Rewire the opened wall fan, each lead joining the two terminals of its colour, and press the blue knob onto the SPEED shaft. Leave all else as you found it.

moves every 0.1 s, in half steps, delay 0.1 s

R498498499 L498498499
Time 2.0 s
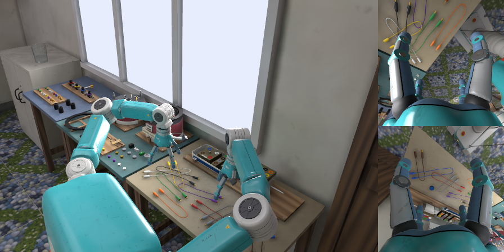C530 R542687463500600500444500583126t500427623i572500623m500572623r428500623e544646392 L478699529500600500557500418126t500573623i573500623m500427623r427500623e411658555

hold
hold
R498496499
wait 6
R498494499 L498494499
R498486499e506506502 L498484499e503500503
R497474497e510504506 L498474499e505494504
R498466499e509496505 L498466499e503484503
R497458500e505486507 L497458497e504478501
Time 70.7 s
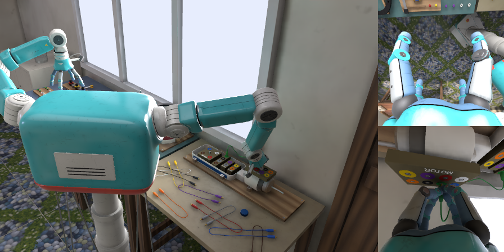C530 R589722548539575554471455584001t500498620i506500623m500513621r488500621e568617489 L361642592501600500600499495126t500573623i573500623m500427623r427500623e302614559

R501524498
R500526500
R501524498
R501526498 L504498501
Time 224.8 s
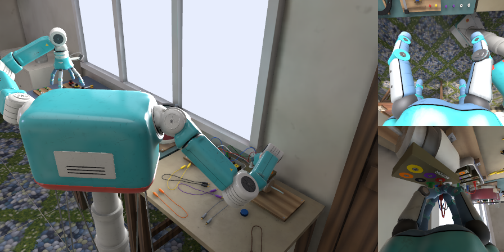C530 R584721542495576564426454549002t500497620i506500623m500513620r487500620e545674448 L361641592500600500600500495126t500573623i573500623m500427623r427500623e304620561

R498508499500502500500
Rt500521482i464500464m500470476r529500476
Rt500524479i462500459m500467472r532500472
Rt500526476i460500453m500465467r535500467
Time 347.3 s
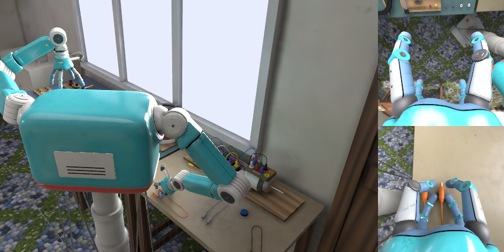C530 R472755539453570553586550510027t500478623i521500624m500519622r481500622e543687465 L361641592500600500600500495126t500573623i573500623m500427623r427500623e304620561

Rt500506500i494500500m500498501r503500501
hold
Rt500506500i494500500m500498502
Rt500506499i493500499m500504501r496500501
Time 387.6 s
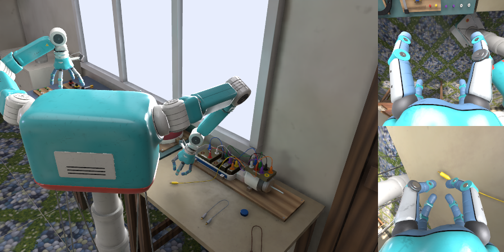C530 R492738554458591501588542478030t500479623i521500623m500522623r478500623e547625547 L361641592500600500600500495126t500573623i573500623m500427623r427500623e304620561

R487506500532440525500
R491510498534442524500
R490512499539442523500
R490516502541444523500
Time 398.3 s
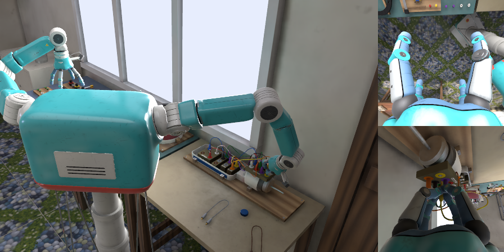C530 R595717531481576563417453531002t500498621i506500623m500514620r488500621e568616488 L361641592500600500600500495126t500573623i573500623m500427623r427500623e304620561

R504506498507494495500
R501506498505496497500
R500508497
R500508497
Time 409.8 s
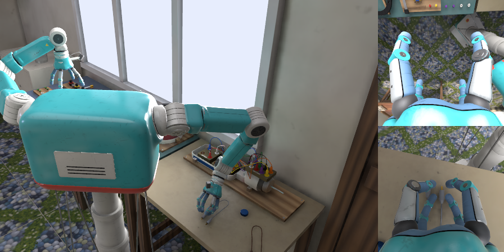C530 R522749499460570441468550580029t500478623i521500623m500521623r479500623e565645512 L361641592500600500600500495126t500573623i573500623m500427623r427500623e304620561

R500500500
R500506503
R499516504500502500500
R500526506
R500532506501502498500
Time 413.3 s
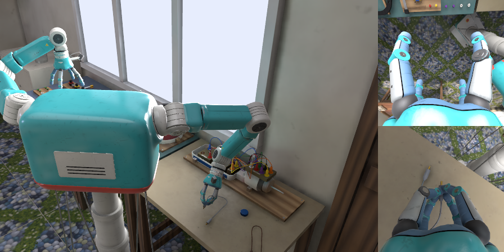C530 R524743509469578445432523570002t500498620i506500622m500514620r487500620e566638512 L361641592500600500600500495126t500573623i573500623m500427623r427500623e304620561

R508474536530438523500
R508476536529436522500m500473480
R508480536526436522500
R508480536524434521500
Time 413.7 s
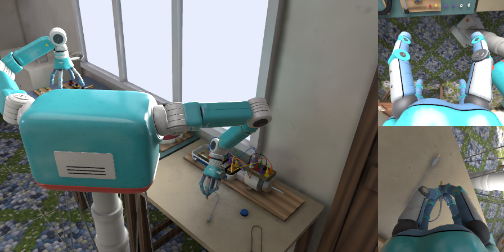C530 R527738517480585451406497534002t500498620i506500622m500514620r487500620e567634512 L361641592500600500600500495126t500573623i573500623m500427623r427500623e304620561

R510482535521434518500
R509482532520434517500e497486513
R507484532517432517500
R507484532517430517500
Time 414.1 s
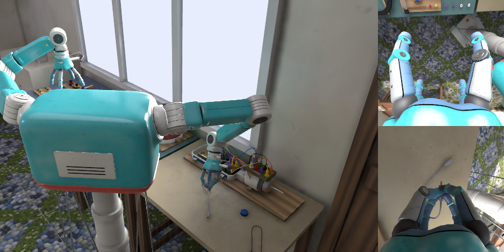C530 R529734525490590457403482483002t500498620i506500622m500514620r487500620e566631514 L361641592500600500600500495126t500573623i573500623m500427623r427500623e304620561

R508484531514430515500
R508484531512430513500
R507484532509430513500
R508484531508428512500
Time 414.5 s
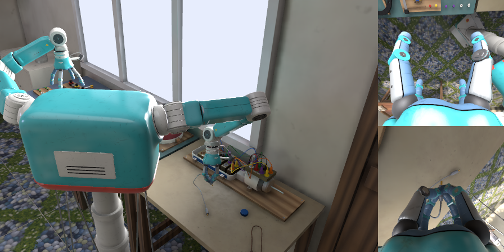C530 R531732532501593463427476436002t500498620i506500622m500514620r487500620e565630516 L361641592500600500600500495126t500573623i573500623m500427623r427500623e304620561

R508484531508428509500
R506484529506428508500
R508484531502428507500e491492519
R508484531500428506500e492488522
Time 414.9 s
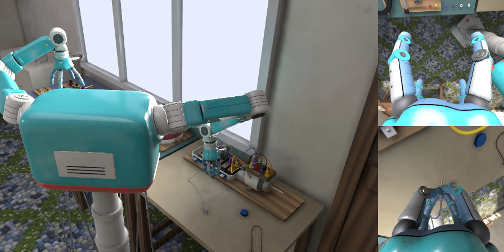C530 R532729539512595471472476407002t500498620i506500622m500514620r487500620e565628519 L361641592500600500600500495126t500573623i573500623m500427623r427500623e304620561

R508484531499428504500e493492518
R506484529497428503500
R508486528494428500500
R508484531493428499500
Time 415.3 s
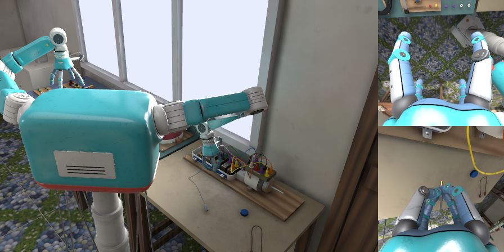C530 R534726546523595479524474406002t500498620i506500622m500514620r487500620e563627522 L361641592500600500600500495126t500573623i573500623m500427623r427500623e304620561

R508484531490428499500
R508484531489428498500
R508484531488428495500
R509484532487428494500e490488521
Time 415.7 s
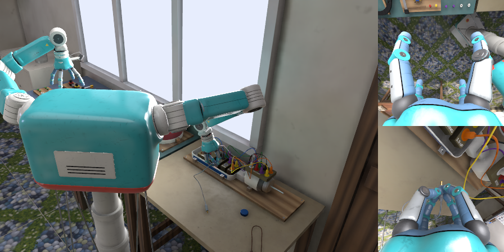C530 R537723553533593487567467434002t500498620i506500622m500514620r487500620e562626525 L361641592500600500600500495126t500573623i573500623m500427623r427500623e304620561

R508486533484430494500
R510486535484430491500
R510488535481430489500
R510488535479432487500
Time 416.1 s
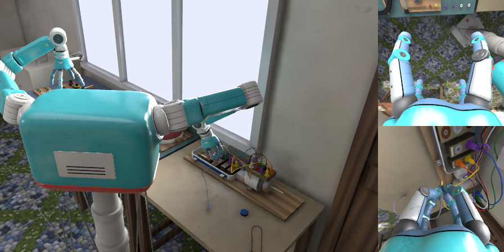C530 R539720561543590497588457480002t500498620i506500622m500514620r487500620e559625530 L361641592500600500600500495126t500573623i573500623m500427623r427500623e304620561

R511492536478434486500
R511496539476432485500
R515506537475434483500e481498531
R515518534473436482500
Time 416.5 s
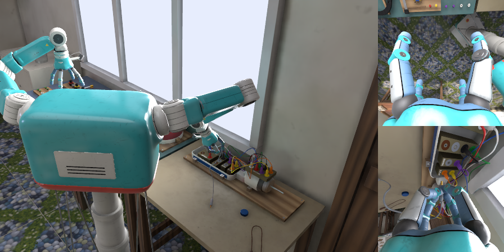C530 R541719569552585505580449532002t500498620i506500622m500514620r487500620e556624536 L361641592500600500600500495126t500573623i573500623m500427623r427500623e304619561

R514534523470436479500
R515546510470438479500
R519552506473446482500
R523554504479458484500
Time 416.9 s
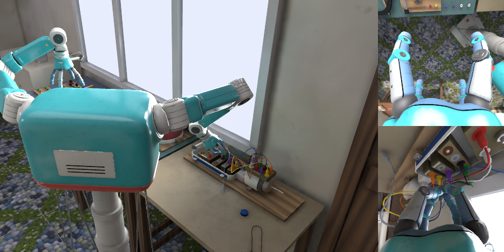C530 R545727574560579513548451573002t500498620i506500622m500514620r487500620e551630542 L361641592500600500600500495126t500573623i573500623m500427623r427500623e304619561

R526542504488476490500
R524526503
R516510503500498500500
hold
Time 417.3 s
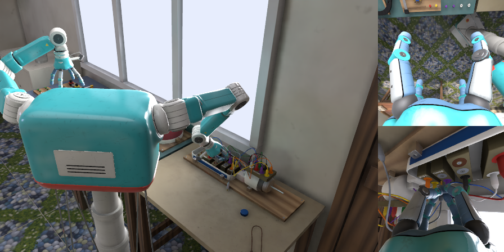C530 R550736575562576516534455583002t500498620i506500622m500514620r487500620e550634544 L361641592500600500600500495126t500573623i573500623m500427623r427500623e304619561

hold
hold
hold
R499504502498500499500
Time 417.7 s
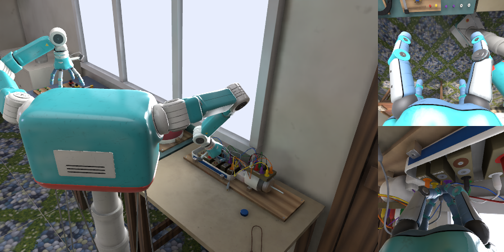C530 R551736575562577517533455583002t500498620i506500622m500514620r487500620e550634543 L361641592500600500600500495126t500573623i573500623m500427623r427500623e304619561

R497510503496498499500
R496510502
R498506499500498500500
R500506497
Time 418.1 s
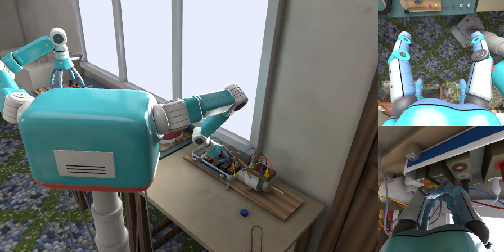C530 R550738576562577516532457584002t500498620i506500622m500514620r487500620e549636545 L361641592500600500600500495126t500573623i573500623m500427623r427500623e304619561

R500508497
R498508499
R498510499t500521483i465500466m500470476r530500476
Rt500523480i463500461m500467472r533500471
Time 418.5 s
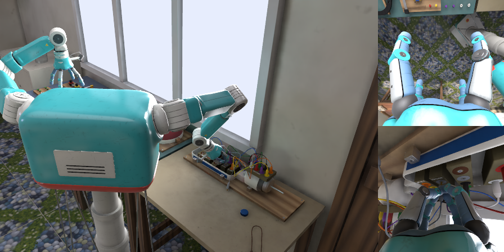C530 R550739576563576516532456584002t500498620i506500622m500514620r487500620e548637545 L361641592500600500600500495126t500573623i573500623m500427623r427500623e304619561

Rt500525476i461500455m500464466r536500466
hold
hold
R498502499502502504500
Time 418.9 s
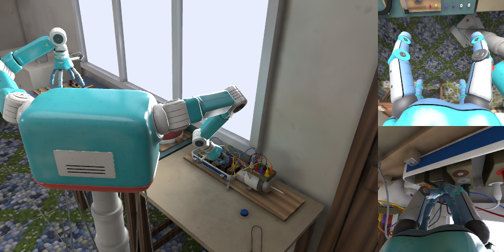C530 R550740576563576516532456584001t500499620i506500622m500514620r487500620e548638545 L361641592500600500600500495126t500573623i573500623m500427623r427500623e304619561

R498502499503504505500
R498508499503504505500
R498512499
R497518500
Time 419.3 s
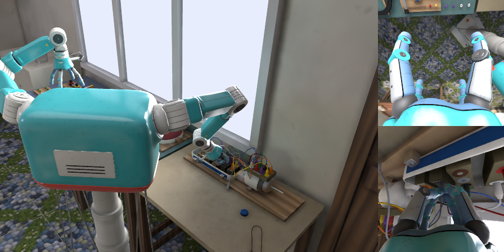C530 R551741576562577516535455582001t500499620i506500622m500514620r487500620e548638544 L361641592500600500600500495126t500573623i573500623m500427623r427500623e304619561

R497520500
R496522499
R496526499m500464467
R496530499
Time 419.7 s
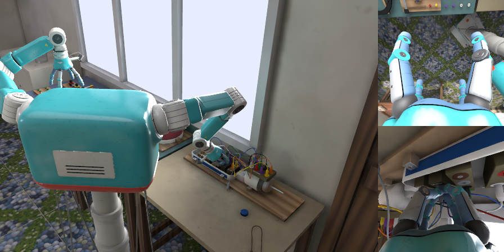C530 R551742576563576516535454582001t500499619i506500622m500514620r487500620e548640545 L361641591501600500600499495126t500573623i573500623m500427623r427500623e303619561

R496532499
hold
hold
hold
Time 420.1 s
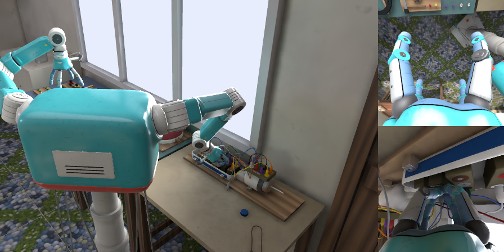C530 R551742576563576516534454582001t500499619i506500622m500514620r487500620e547640545 L360641591501600501600499495126t500573623i573500623m500427623r427500623e303619561

R497516497
R497506497
R497500497
R497496497
hold
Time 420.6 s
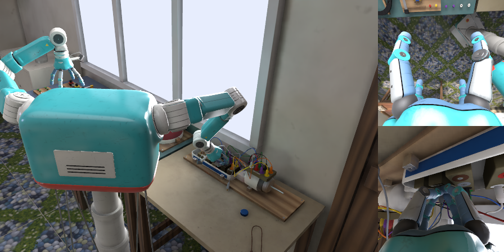C530 R551742576561577516535455582001t500499619i506500622m500514620r487500620e548639544 L361641592500600500600500495126t500573623i573500623m500427623r427500623e304619561

R497498500499500502500t500524477i462500457
Rt500516486i470500471m500471478r529500477
R498500499t500498498i491500492m500488494r511500494
Rt500484503i510500500m500503502r496500502
